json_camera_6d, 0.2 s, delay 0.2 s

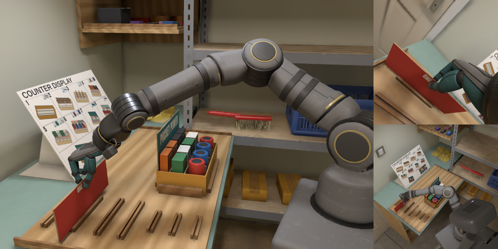R -241 139 738, -7 94 33, -97 -14 17, 0, tips 13 34 104, 14 46 106, 5 36 58. Base. Camera 461, 1 -95 -32
{"arm": {"position": [-0.241, 0.139, 0.738], "rotation": [-0.210, 0.311, -0.927, -0.975, -0.139, 0.174], "gripper": 0.000, "thumb": [0.013, 0.034, 0.104], "index": [0.014, 0.046, 0.106], "middle": [0.005, 0.036, 0.058]}, "base": [0.000, 0.000, 0.000]}

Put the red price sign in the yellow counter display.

{"arm": {"position": [-0.234, 0.029, 0.706], "rotation": [-0.210, 0.312, -0.926, -0.975, -0.139, 0.175], "gripper": 0.000, "thumb": [0.013, 0.041, 0.102], "index": [0.015, 0.040, 0.103], "middle": [0.005, 0.036, 0.056]}, "base": [0.000, 0.000, 0.000]}
